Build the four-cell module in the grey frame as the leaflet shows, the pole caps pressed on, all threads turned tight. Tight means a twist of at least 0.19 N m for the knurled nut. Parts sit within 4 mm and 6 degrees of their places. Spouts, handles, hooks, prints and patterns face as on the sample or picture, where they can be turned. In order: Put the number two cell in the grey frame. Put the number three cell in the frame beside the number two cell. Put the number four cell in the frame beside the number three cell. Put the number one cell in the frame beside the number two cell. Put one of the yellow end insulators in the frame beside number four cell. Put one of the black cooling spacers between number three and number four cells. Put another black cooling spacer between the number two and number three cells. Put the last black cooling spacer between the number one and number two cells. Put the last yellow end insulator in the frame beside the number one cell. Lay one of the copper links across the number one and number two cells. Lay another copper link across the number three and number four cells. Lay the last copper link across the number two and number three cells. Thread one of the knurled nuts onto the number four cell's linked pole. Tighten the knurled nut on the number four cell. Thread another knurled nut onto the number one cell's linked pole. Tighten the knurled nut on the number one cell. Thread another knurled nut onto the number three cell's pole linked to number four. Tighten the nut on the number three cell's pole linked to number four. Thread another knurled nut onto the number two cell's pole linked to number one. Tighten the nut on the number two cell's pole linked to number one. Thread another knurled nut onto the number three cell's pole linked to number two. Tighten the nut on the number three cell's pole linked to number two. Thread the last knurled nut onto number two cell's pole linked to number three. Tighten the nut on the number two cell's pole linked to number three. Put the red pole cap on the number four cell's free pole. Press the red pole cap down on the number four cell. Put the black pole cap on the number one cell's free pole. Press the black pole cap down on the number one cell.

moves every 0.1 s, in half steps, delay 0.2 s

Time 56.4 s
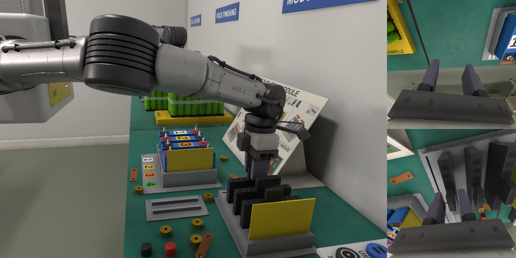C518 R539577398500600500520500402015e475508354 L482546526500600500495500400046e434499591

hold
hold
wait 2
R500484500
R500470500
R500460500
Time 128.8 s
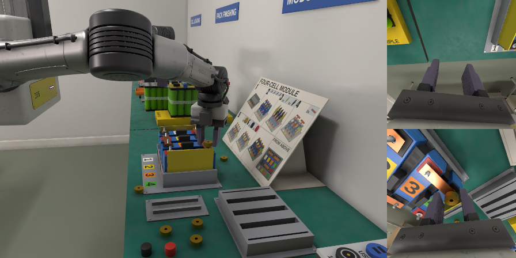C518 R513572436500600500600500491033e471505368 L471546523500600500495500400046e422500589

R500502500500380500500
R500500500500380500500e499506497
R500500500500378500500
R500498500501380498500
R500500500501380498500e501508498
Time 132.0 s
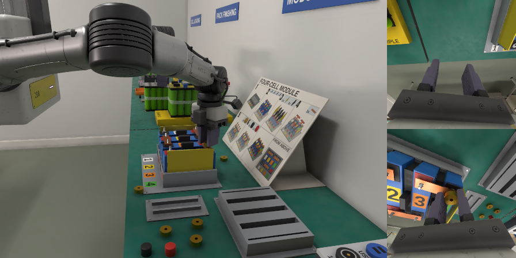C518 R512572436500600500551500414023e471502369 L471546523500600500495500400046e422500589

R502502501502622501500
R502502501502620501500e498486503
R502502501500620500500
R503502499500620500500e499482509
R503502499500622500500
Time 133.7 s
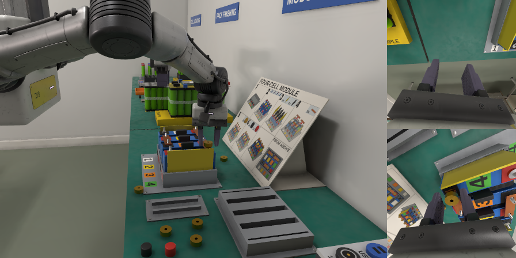C518 R513573436500600501400500496033e470495373 L471546523500600500495500400046e422500589

R500500500500380500500
R502500501500378500500
R500500500500380500500e500514493
R500500500500380500500
R500500500501380498500e501510496
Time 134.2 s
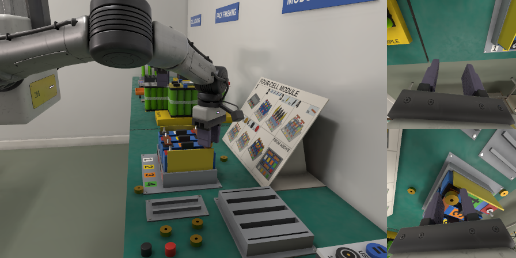C518 R513573436500600500459500409033e471500371 L471546523500600500495500400046e422500589

R500500500501380498500
R500500500500378500500
R500500500498378499500e501508498
R500500500498380499500
R499500502500380500500
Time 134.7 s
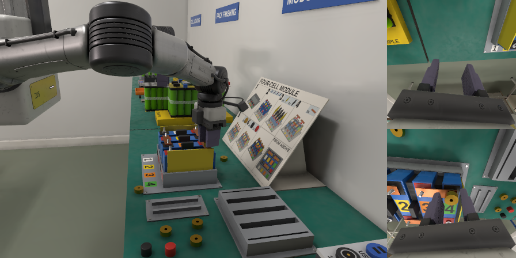C518 R513572436500600500564501423033e471503369 L471546523500600500495500400046e422500589

R500502500500380500500e501514496
R500500500500378500500
R500500500500378500500e499506497
R500500500500380500500
R500498500501380498500e499506494
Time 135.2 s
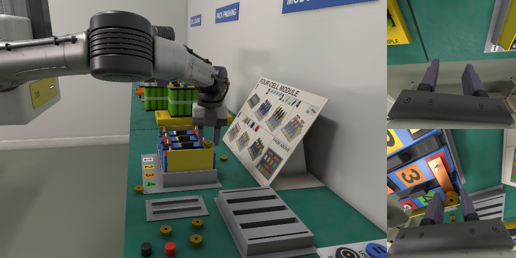C518 R512572436500600500597500524033e471506368 L471546523500600500495500400046e422500589

R500500500501380498500
R500500500500378500500e499506497
R500500500498380499500
R500500500500380500500e499506497
R500500500500380500500
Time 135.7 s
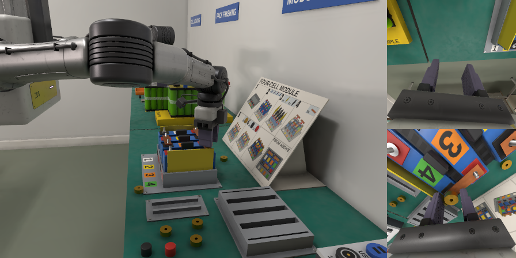C518 R512572436500600500520500598033e471508367 L471546523500600500495500400046e422500589

R500500500500388500482e499506497
R500500500500428500500
hold
hold
hold
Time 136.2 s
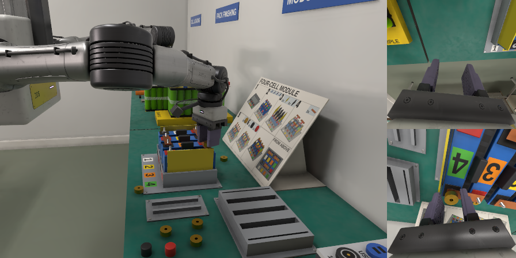C518 R513572436500600500438500578028e471510367 L471546523500600500495500400046e422500589

hold
hold
hold
R500500500500550500500
R500500500500600500500e498492499
R500500500500620500500
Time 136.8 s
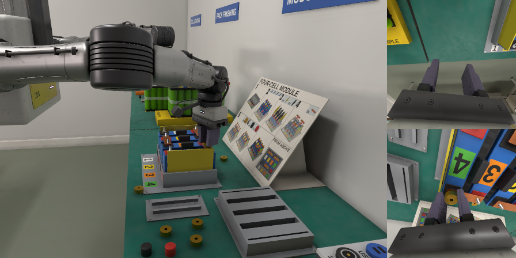C518 R513572436500600500449500586023e471510367 L471546523500600500495500400046e422500589

R500500500500620500500e499488502
R500500500500620500500
R500500500500620500500e499488502
R500500500500620500500
R500500500500620500500
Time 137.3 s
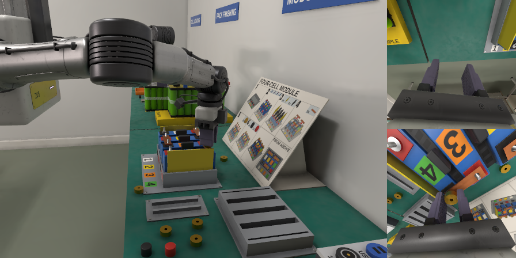C518 R513572436500600500555500584023e471507368 L471546523500600500495500400046e422500589

R500500500500622500500e499490502
R500500500502622501500
R502500501502620501500e499488504
R502500501500620500500
R502500501499620502500e500486507
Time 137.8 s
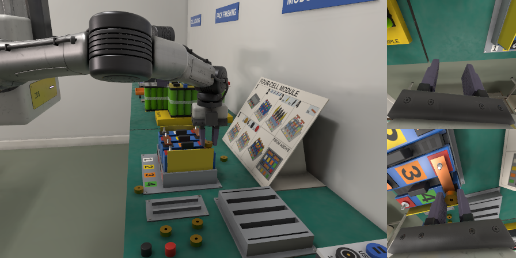C518 R512572436500600501599500487023e471505368 L471546523500600500495500400046e422500589

R502500501500620500500
R502500501500622500500
R502500501500622500500e499490504
R502500501500620500500e498482506
R502500501500620500500
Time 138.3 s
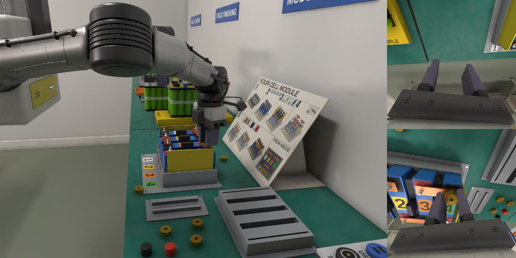C518 R512572436500600500531500405023e471502370 L471546523500600500495500400046e422500589

R502500501500622500500e498486506
R502500501500622500500
R502500501500620500500e498484506
R502500501500620500500
R502500501500620500500e497480508
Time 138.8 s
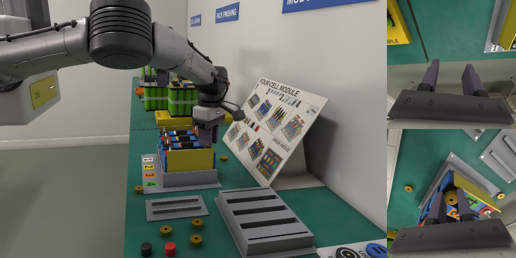C518 R512572436500600500428500431023e471498371 L471546523500600500495500400046e422500589

R500500500500612500510
R500500500500572500500
hold
R500500500500504500500
hold
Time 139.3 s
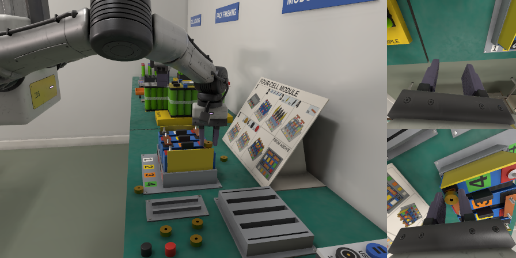C518 R513573436500600500400500500033e471495373 L471546523500600500495500400046e422500589

hold
R500500500500450500500e499504497
R500500500501400498500
R500500500501380498500e501514491
R501502498500380500500
R500500500498380499500
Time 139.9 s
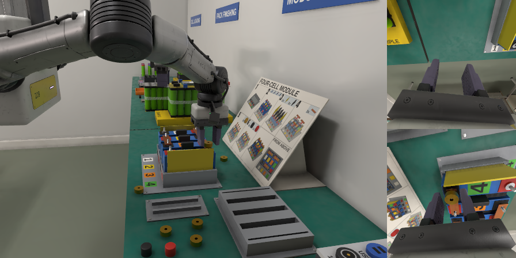C518 R512573436500600501416501445033e471497371 L471546523500600500495500400046e422500589

R500500500498378499500e502516494
R500500500500378500500
R500500500500380500500e501510496
R500500500500380500500
R500500500500380500500e501510496
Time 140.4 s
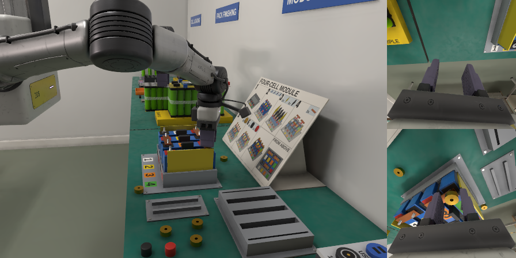C518 R513573436500600500502500400033e471501370 L471546523500600500495500400046e422500589

R500502500500380500500
R500500500500380500500e501510498
R500500500500380500500
R500500500501380498500e501508498
R500500500501380498500
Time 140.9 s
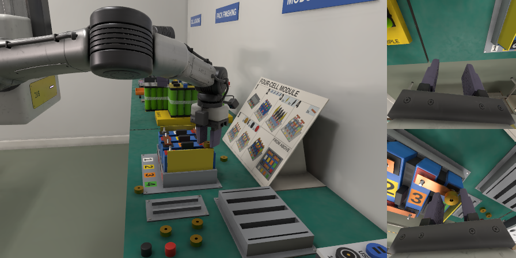C518 R513573436500600500591500458033e471505369 L471546523500600500495500400046e422500589

R500500500498380499500
R500500500498380499500e499506497
R500500500500378500500
R500500500500380500500
R500500500500380500500e499506497
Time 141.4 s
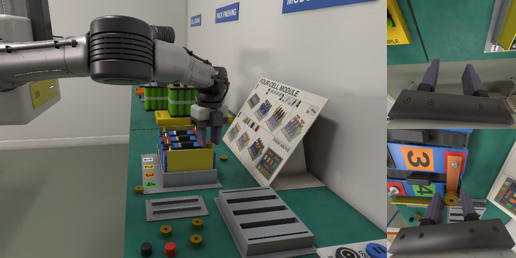C518 R512572436500600500569500572033e471507368 L471546523500600500495500400046e422500589

R500500500501378498500
R500500500501378498500e499504497
R500502500500380500500
R502500501500388500483
R500500500500430500500
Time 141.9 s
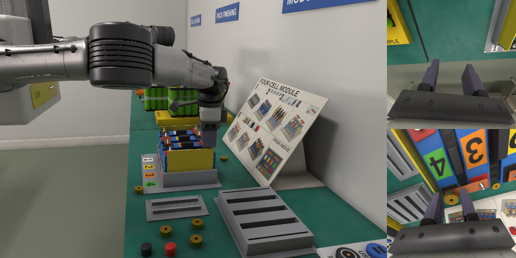C518 R513573436500600501475499597033e471509367 L471546523500600500495500400046e422500589

R500500500500474500500
R500500500
hold
hold
hold
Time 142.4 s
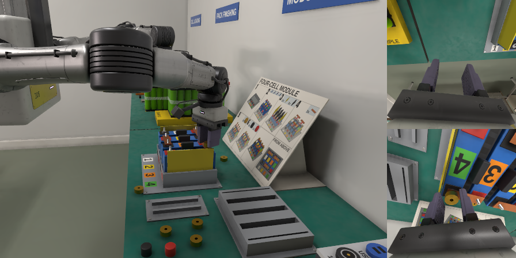C518 R513573436500600501437499578025e471510367 L471546523500600500495500400046e422500589

hold
hold
R500500500500500500490
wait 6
R500500500500550500500e501490503
R500500500500600500500
R500500500500620500500e501488506
R500500500500620500500
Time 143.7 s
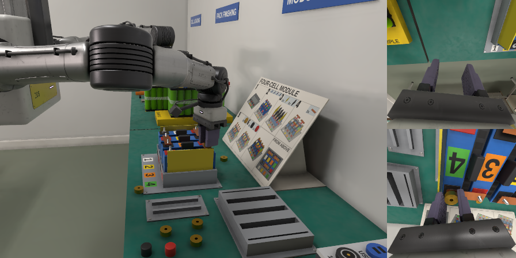C518 R513573436500600501469499595024e471509367 L471546523500600500495500400046e422500589

R500500500500620500500
R500500500500622500500e501494503
R499500502502622501500
R499500502502622501500e501490506
R499500502502620501500
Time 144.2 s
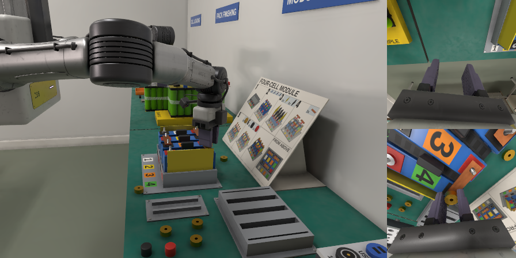C518 R513573435500600501580499560023e471507367 L471546523500600500495500400046e422500589

R499500502499620502500e499488504
R501500503499620502500
R502500501502620501500e502488508
R502500501502620501500
R502500501500622500500e499488504
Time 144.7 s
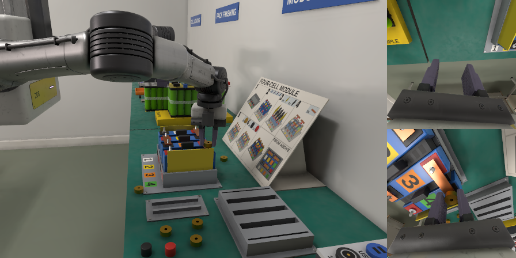C518 R512573435500600500594500465023e471504369 L471546523500600500495500400046e422500589

R502500501500622500500
R502500501500620500500e500486507
R502500501500620500500
R502500501500620500500e498484506
R502500501500622500500
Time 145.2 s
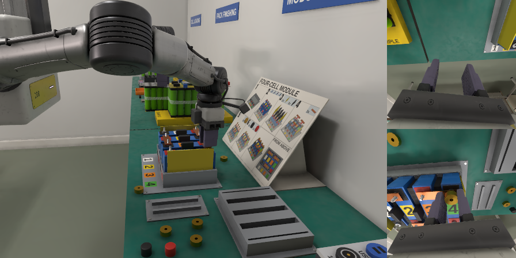C518 R512573436500600500510500400023e471501370 L471546523500600500495500400046e422500589

R502500501500622500500
R503500499500620500500e498484506
R503500499500620500500
R503500499500622500500e499484509
R503500499500614500510
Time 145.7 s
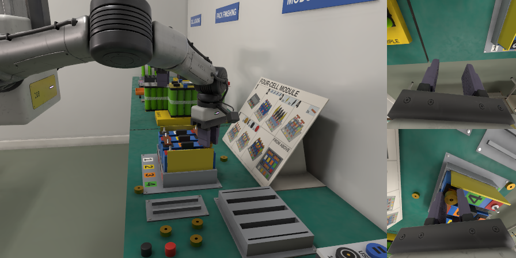C518 R512573436500600500409500458023e471497372 L471546523500600500495500400046e422500589

R501500498500572500500
R501500498500526500500
hold
hold
hold
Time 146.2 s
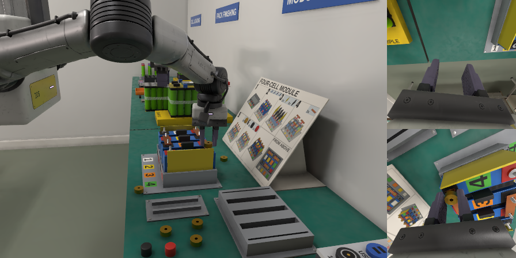C518 R513573436500600500400500501031e471496373 L471546523500600500495500400046e422500589

hold
hold
R500500500500452500500e500500500
R500500500500402500500
R500500500500384500500
R500502500500384500500e501518491
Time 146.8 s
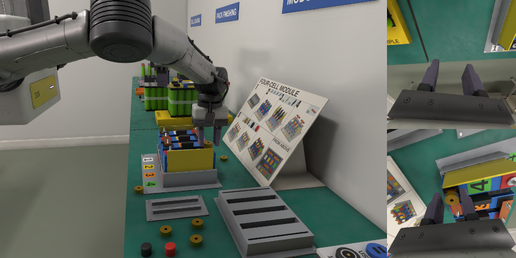C518 R513573436500600500406500466033e471497372 L471546523500600500495500400046e422500589

R500500500501382498500
R499500502500382500500e501510496
R500500500500382500500
R502500501500382500500e501510496
R500500500500382500500
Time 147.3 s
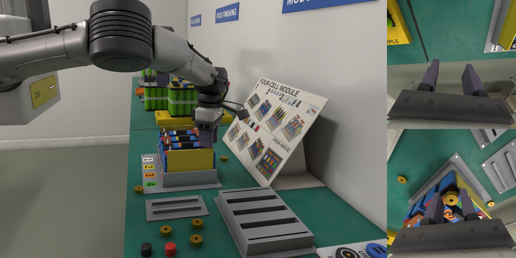C518 R513573436500600500487500401033e471501370 L471546523500600500495500400046e422500589

R500500500501384498500
R500500500501384498500e501510496
R500500500498384499500
R499500502498382499500e502508501
R500502500500382500500
